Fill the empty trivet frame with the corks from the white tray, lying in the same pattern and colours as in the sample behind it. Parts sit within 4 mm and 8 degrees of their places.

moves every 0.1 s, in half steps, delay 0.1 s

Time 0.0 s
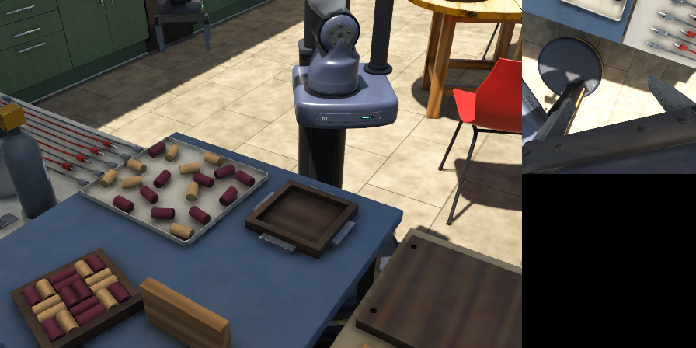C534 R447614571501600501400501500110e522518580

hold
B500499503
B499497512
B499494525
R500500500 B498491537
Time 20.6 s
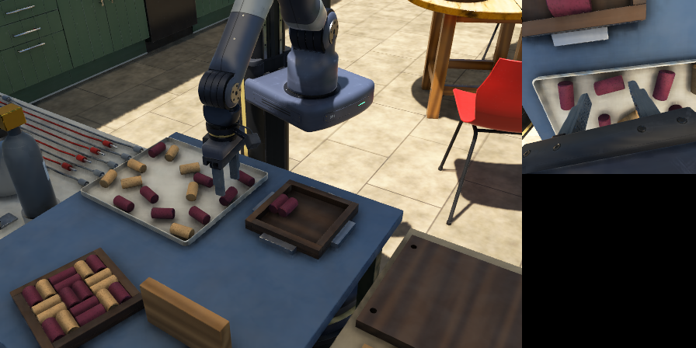C534 R478660477500600501459501409058e504539527

R501516503
R502508501
R500502500
hold
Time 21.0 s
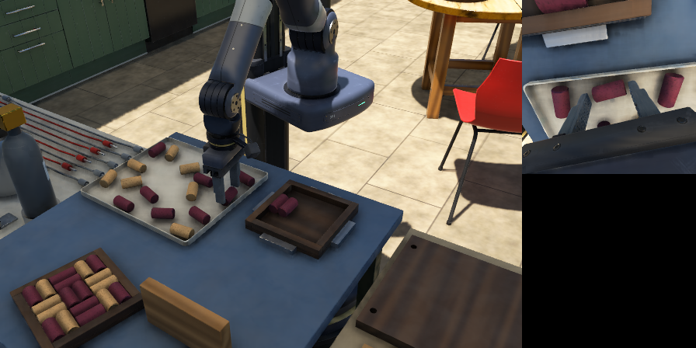C534 R478664477500600501458501409058e503541525

R501498503499500502485
R502498501
hold
hold
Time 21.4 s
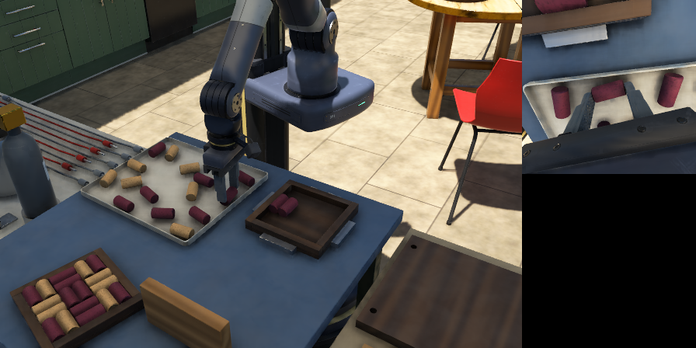C534 R478664477499600501458500409047e504541526

hold
R499500502500500500495
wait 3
R502482501
R504464500
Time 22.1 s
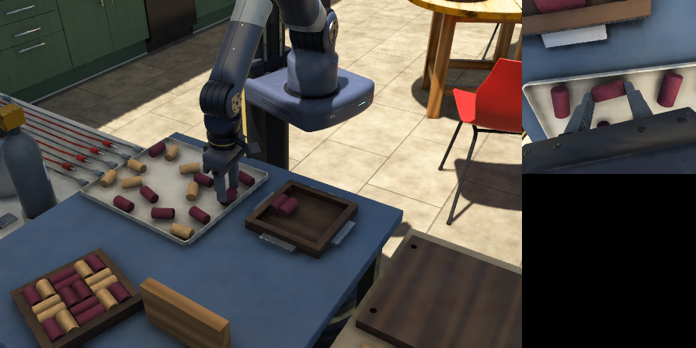C534 R478664477499600501458500409047e503541526

R514450494500502500500
R529448488500504500500
R553454475500506500500
R574464466501506498500
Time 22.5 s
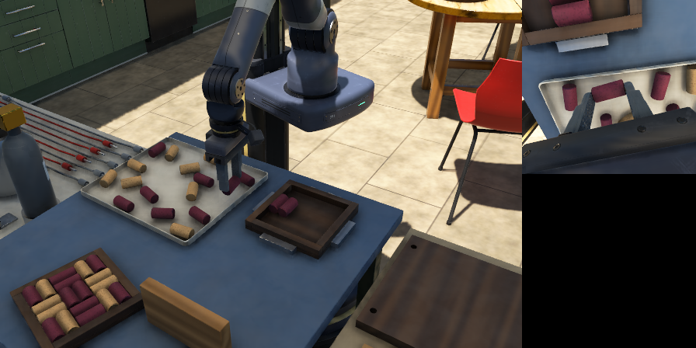C534 R481654475499600501457500410047e507536529

R585476460501506498500
R588484459498506499500
R589494458498506499500
R588498459501506498500
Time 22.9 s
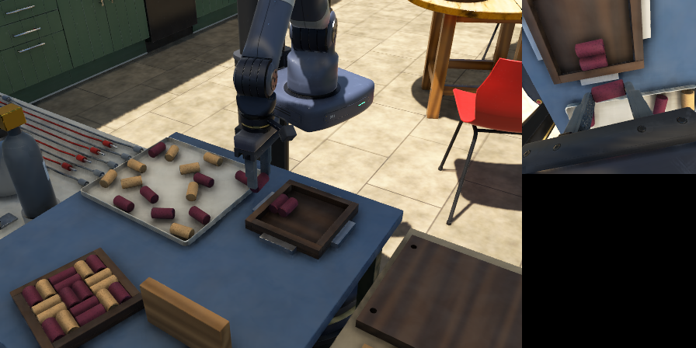C534 R499649467499600501453500412047e517535528

R588504459501506498500
R588508459498508499500
R587514461498508499500
R580518462498506499500
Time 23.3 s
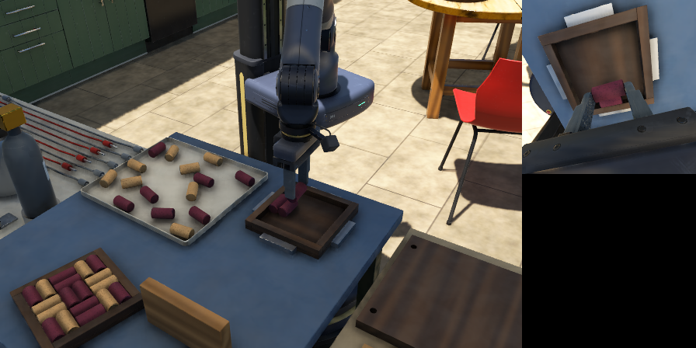C534 R518650457499600501448501415047e526538522

R559524472500504500500
R535524484500504500500
R514514494
R503504499
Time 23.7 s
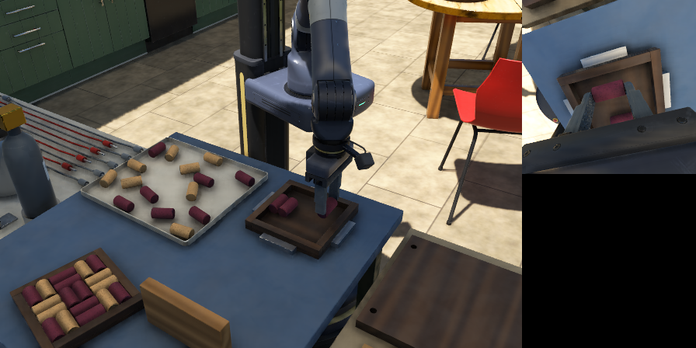C534 R531655451499600501445500417047e532543516

hold
hold
R497510501
R496522498500502500500
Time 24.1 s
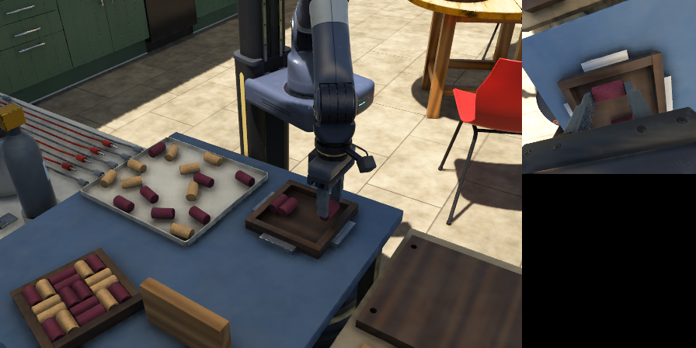C534 R532656450499600501444500417047e532544516

R496528498
R497528501
R499520502
R499512502
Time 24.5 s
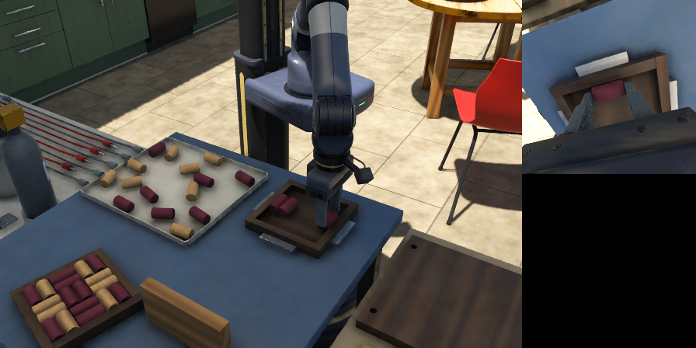C534 R531662450499600501444501417047e532547513

hold
hold
hold
R499498502500500500510
R500500500500500500507
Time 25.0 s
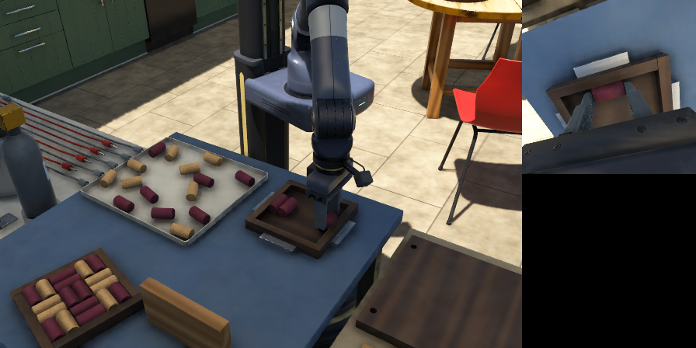C534 R531663450499600501444500417047e532547513

hold
R501498503
R501492503498500499504
R499480502
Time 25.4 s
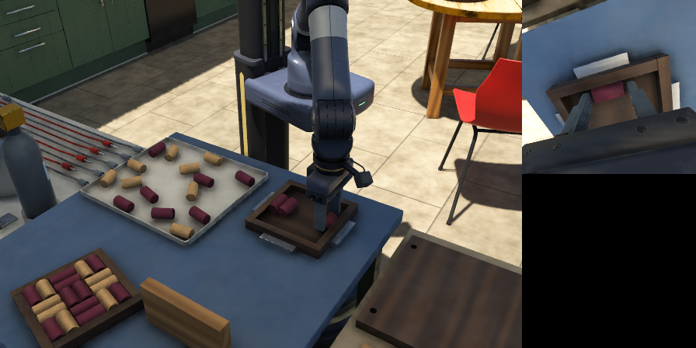C534 R531663450499600501444501417054e532548512

R487470512
R469466527500498500500
R445468542
R426476557500498500500
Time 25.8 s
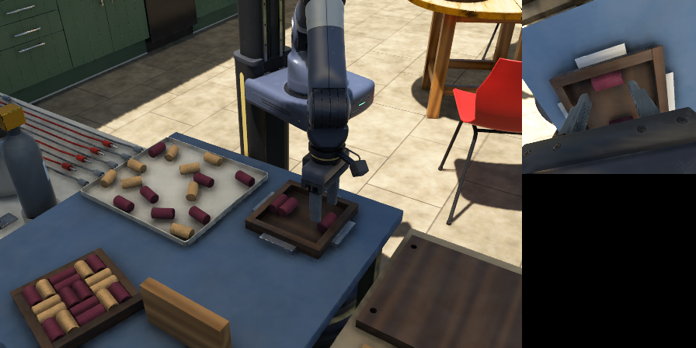C534 R528658453500600500444500417058e530543516

R417482566
R415488567502498501500
R415490567502496501500
R415492567
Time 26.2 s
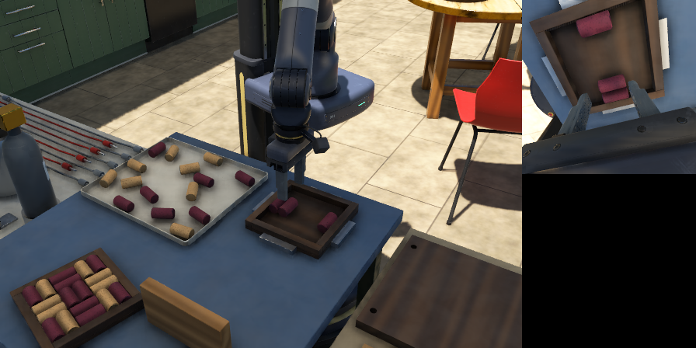C534 R511653466500600501446500416058e522536525

R412494568
R415496567500498500500
R414498568
R415498567501498503500
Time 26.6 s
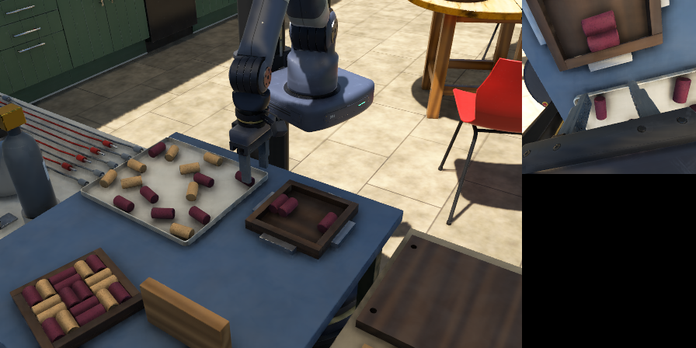C534 R491652481500600500447501415058e513531534

R415498567501496503500
R415500567
R414502568
R414502568502498501500
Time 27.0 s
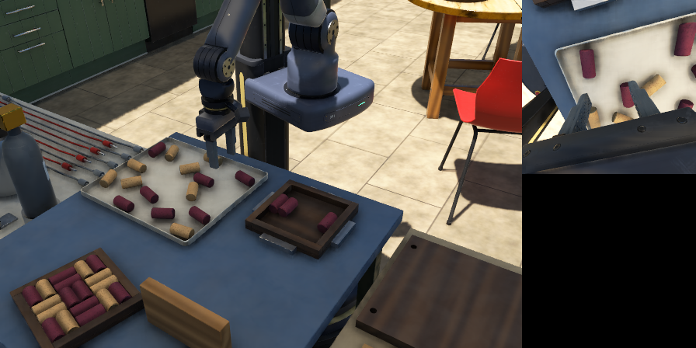C534 R473652495500600500449500414058e504530541

R414502568
R412504568501498503500
R415506567
R415506567500498500500
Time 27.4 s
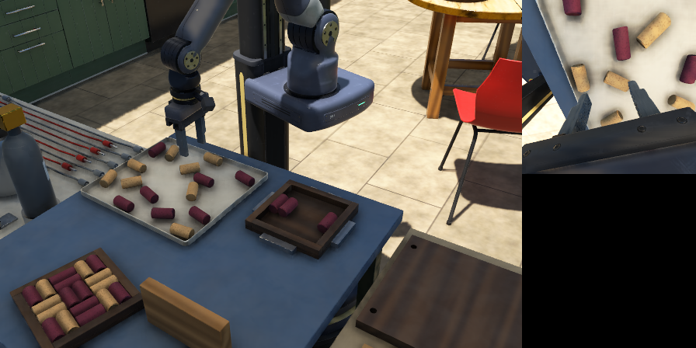C534 R453653510500600501450501413058e494531548

R415510567500496500500
R416512565
R430516554501498503500
R451518540
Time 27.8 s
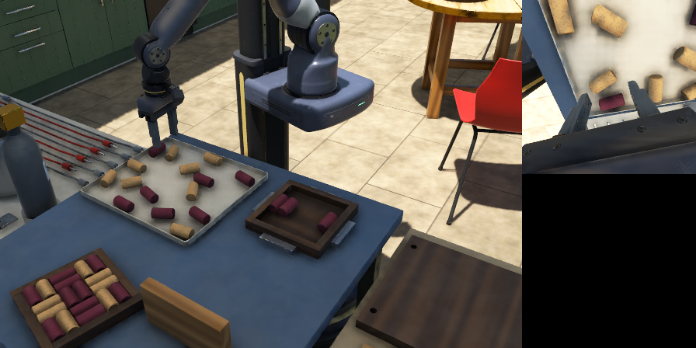C534 R434655525500600500452500412058e484534554

R473514522
R489506508
hold
hold
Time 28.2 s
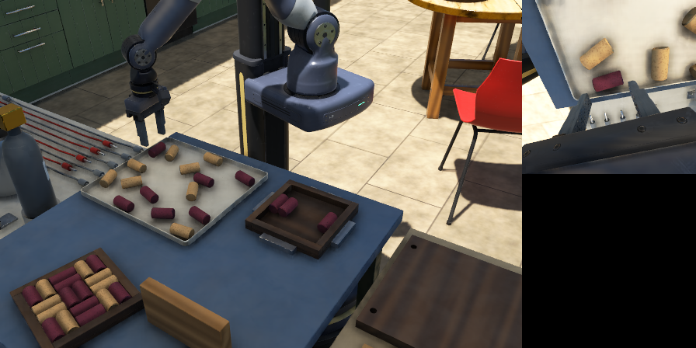C534 R427658530500600500452500412058e478537556

hold
R502500501
hold
R503500499
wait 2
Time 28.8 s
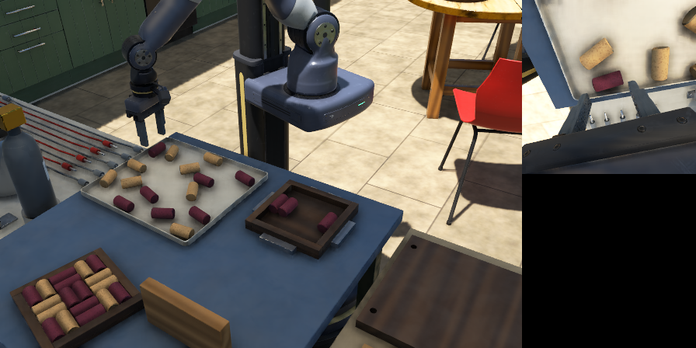C534 R427658530499600501452500412058e478537556

hold
R508504497500498500500
R512510495500496500500
R509516496
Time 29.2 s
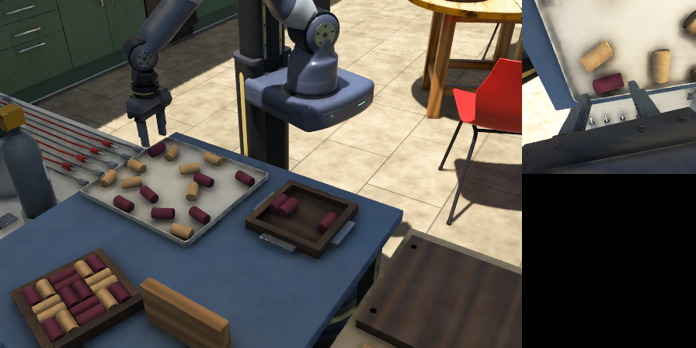C534 R428659530500600501453500412058e479537556

R503522499
R502520501
R500514500
R502508501
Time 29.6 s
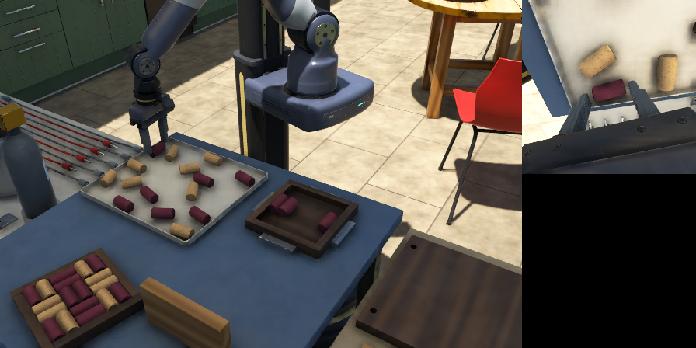C534 R428663529500600501454500411058e477539554

hold
hold
R500498500500500500485
hold
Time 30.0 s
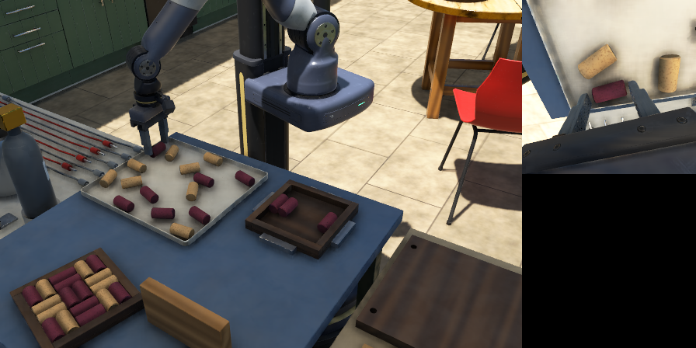C534 R428664530500600501454500411058e476540554

hold
hold
R503500499
R503500499500500500495
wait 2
R503482499
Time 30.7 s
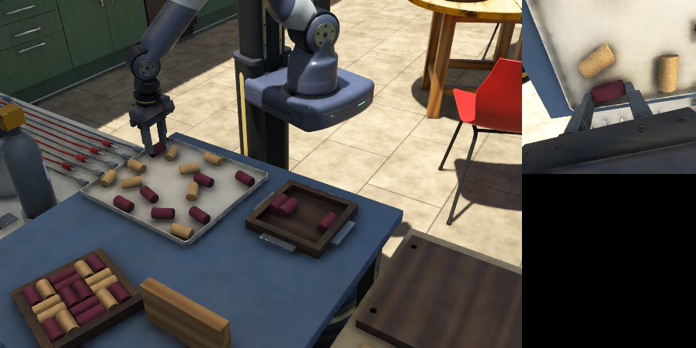C534 R428664529500600501454500411047e476540554

R505464498
R520454488
R538454474500502500500
R557460457
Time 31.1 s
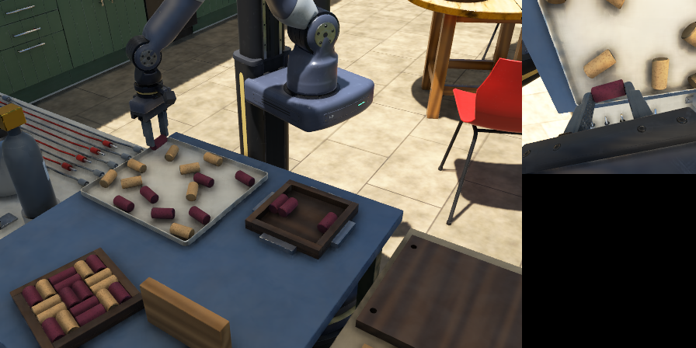C534 R431657528499600500454500411047e480536555

R574470443500502500500
R584478437501504498500
R584484435
R584488435
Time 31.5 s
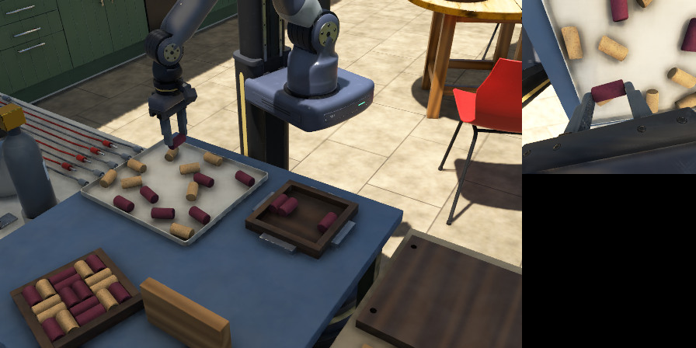C534 R447651515500600501451501413047e491531552

R584490437498502499500
R584494437
R584496437500502500500
R584498435500504500500
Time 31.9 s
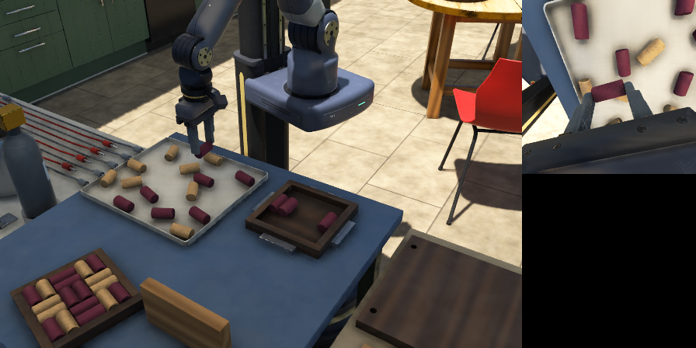C534 R465649501499600501450500413047e501528546

R584498437
R584498437499502497500
R583500439499502497500
R581502438498502499500
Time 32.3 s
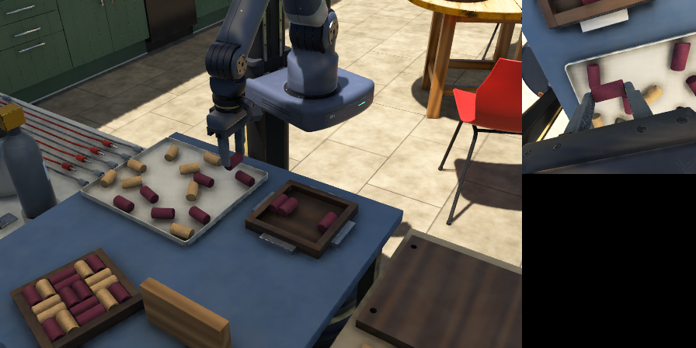C534 R483649487499600501448501414047e509529540

R584504437498502499500
R584504437
R583504439501502498500
R584508437500504500500
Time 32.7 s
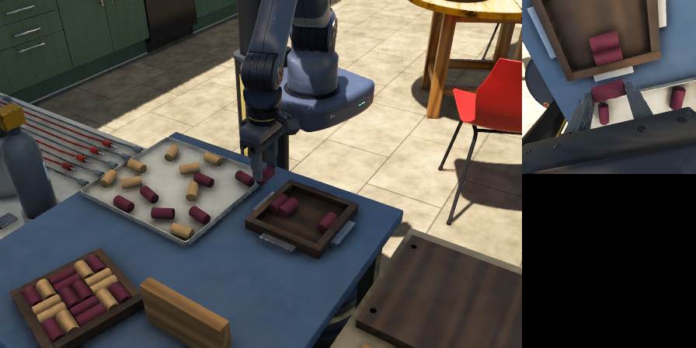C534 R502650473499600501447501415047e517531532

R583510439
R583512439498502499500
R576516442499502497500
R559518454
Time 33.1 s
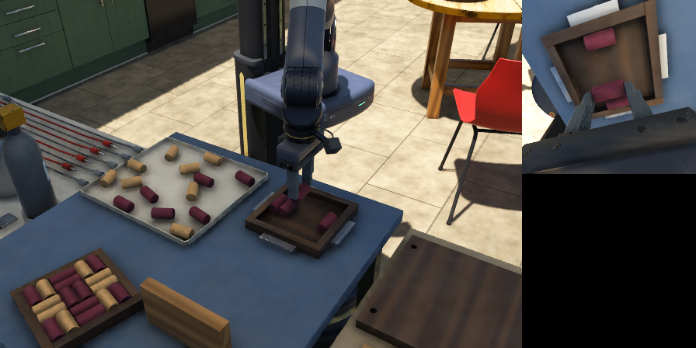C534 R520652459499600501445500416047e526537523

R539518472498502499500
R517510488
R505502498
hold
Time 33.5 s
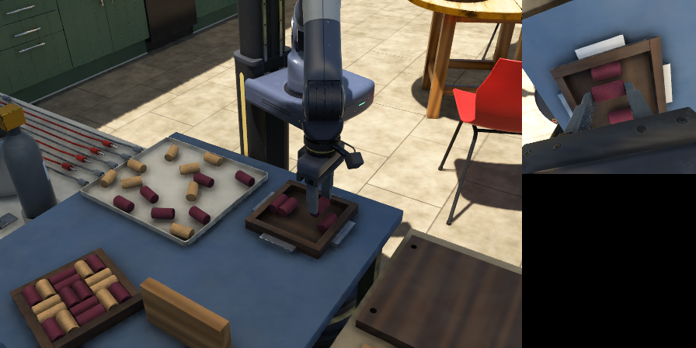C534 R527656454500600501444500417047e530542518

hold
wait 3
R496498503
hold
R499498502
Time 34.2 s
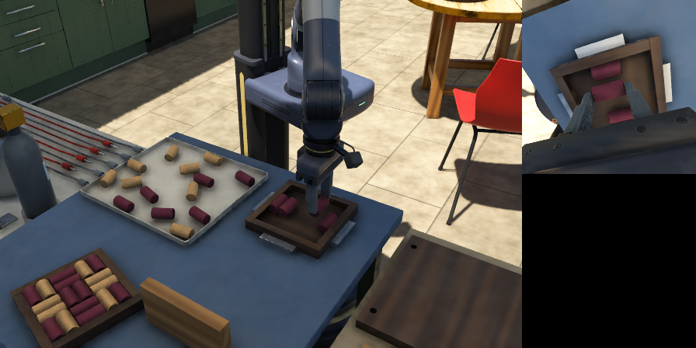C534 R527655454500600500444500417047e530542518

hold
hold
R497510501
R496522498
R498528499
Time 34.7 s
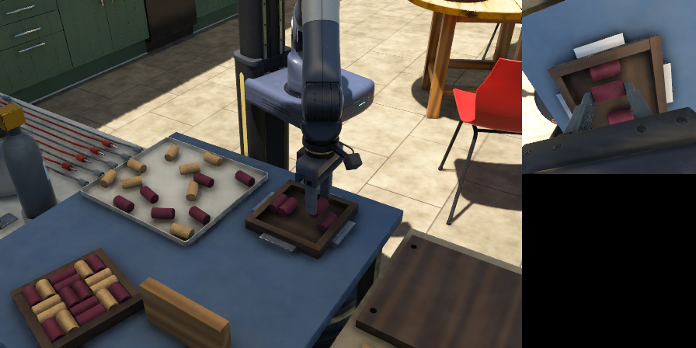C534 R526657454500600501444500417047e530542518

R499530502
R499522502
R499512502
hold
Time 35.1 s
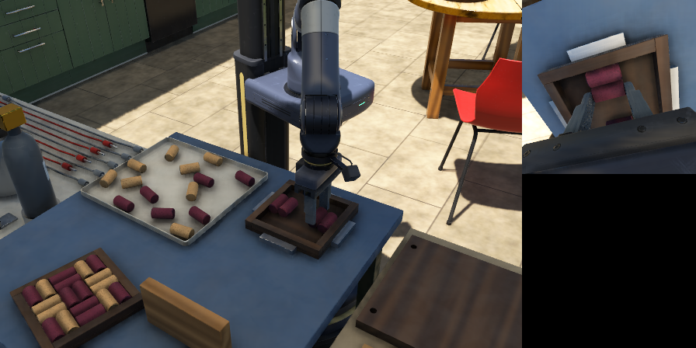C534 R526663454500600501444500417047e529545515

hold
hold
R500500500500500500510
R500500500500500500507
hold
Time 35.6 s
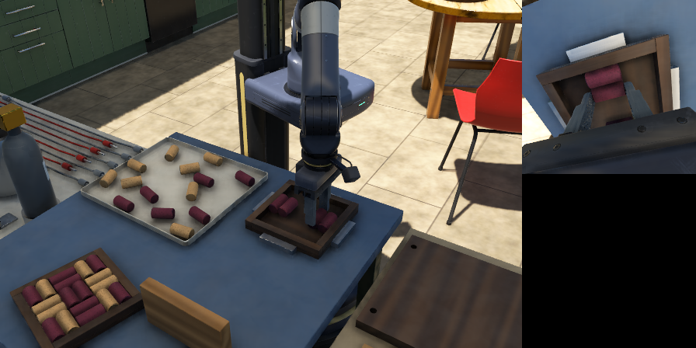C534 R526663454500600501444500417051e529546514

hold
R501492503500500500504
R501480503
R489470504500508500500
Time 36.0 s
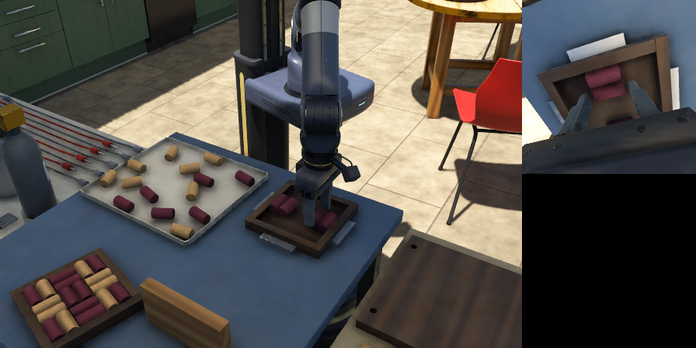C534 R526662454500600501444500417058e529545515

R468466506500520500500
R445470510500528500500
R426474514500534500500
R416482516500536500500
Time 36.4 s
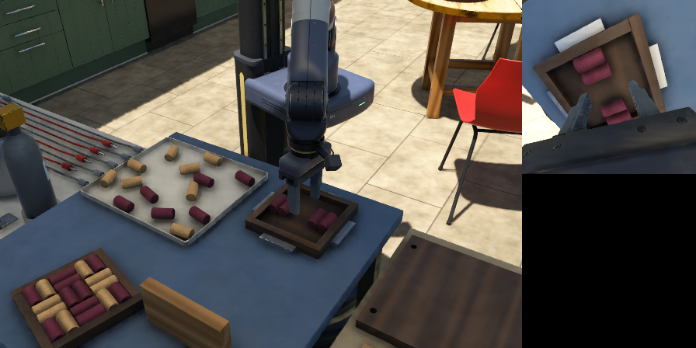C534 R518656455500600501432500427058e526542518

R411486516500536500500
R411490516500536500500
R410492517500538500500
R413494517502536501500
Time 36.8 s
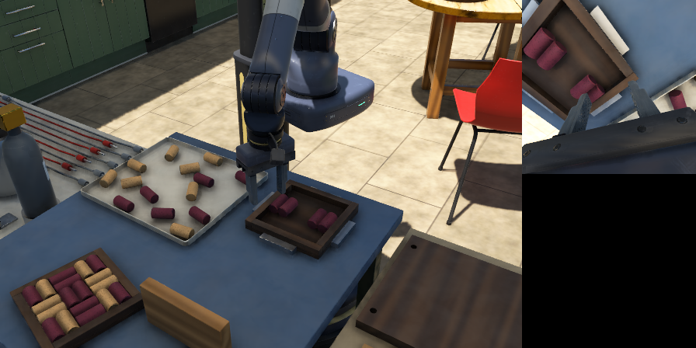C534 R498653458500600501414501449058e517541521

R411494516502536501500
R410496517500536500500
R410498517499538502500
R413498517500538500500
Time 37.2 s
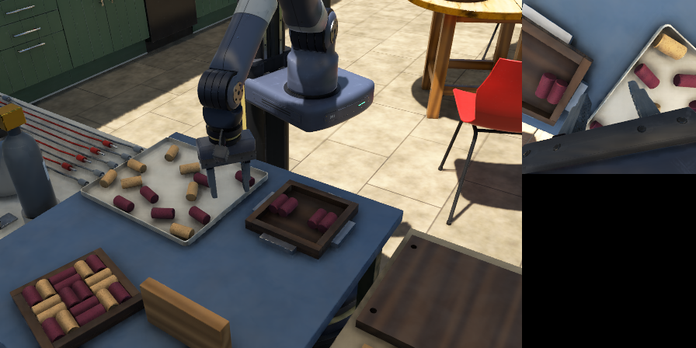C534 R478652462501600501403501475058e507542523

R411498516500536500500
R411500516499536502500
R410502517500536500500
R411502516500536500500
